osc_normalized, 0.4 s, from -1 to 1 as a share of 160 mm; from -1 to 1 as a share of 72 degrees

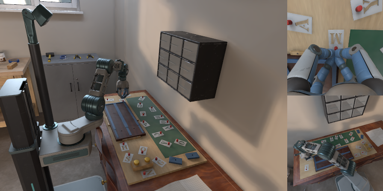R 497 412 63, 0 0 -100, 72 -70 0, 1, tips 0 -10 154, 10 0 153, 0 10 153, -10 0 153. Base. Camera 91 -989 775, 36 83 -43, 93 -37 4

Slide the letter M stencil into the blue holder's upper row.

[-0.001, 0.002, -0.027, 0.000, 0.000, 0.000, 0.83, 0.000, -0.097, 0.051, 0.130, 0.000, 0.082, 0.000, 0.127, 0.077, -0.131, 0.000, 0.083, 0.000, 0.000, 0.000]
